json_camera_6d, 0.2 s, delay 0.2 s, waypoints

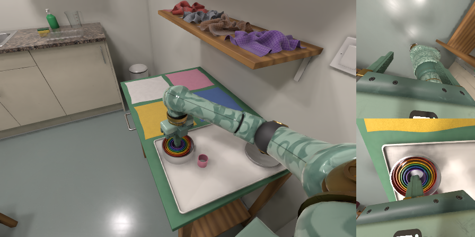R -3 94 649, 0 75 67, 84 -36 40, 0. L -321 337 319, 0 74 68, 84 -37 40, 110. Base. Head -33 42. Camera 1378, 0 -74 -67
{"right": {"position": [-0.003, 0.094, 0.649], "rotation": [-0.536, -0.561, 0.631, 0.844, -0.358, 0.398], "gripper": 0.000}, "left": {"position": [-0.321, 0.337, 0.319], "rotation": [-0.543, -0.567, 0.619, 0.840, -0.371, 0.397], "gripper": 0.110}, "base": [0.000, 0.000, 0.000], "head": [-0.575, 0.734]}

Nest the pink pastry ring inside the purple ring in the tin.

{"right": {"position": [0.067, 0.106, 0.606], "rotation": [-0.532, -0.561, 0.635, 0.847, -0.351, 0.399], "gripper": 0.004}, "left": {"position": [-0.321, 0.337, 0.319], "rotation": [-0.544, -0.562, 0.623, 0.839, -0.364, 0.404], "gripper": 0.110}, "base": [0.000, 0.000, 0.000], "head": [-0.575, 0.734]}
